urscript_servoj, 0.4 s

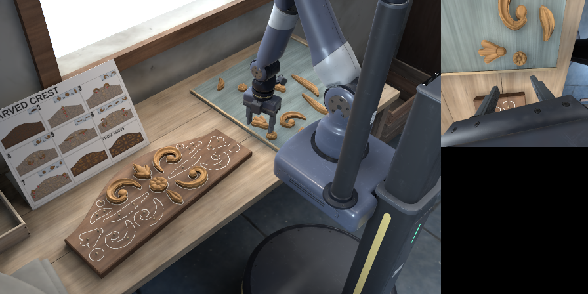R joints -6 42 123 2 15 78, 337 34 82, -1 1 -100, -96 -27 0, 68. Torso joints 572. Base. Camera -441 917 1136, 53 -48 -70, -67 -74 0
servoj([-0.1097, 0.7319, 2.1455, 0.0417, 0.2686, 1.3653])
rq_move(96)
set_torso([0.572])
set_base([0.000, 0.000, 0.0000])

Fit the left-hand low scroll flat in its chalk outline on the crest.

servoj([0.2967, 0.7417, 2.1081, 0.0119, 0.2991, 0.9245])
set_base([0.000, 0.000, -0.0002])
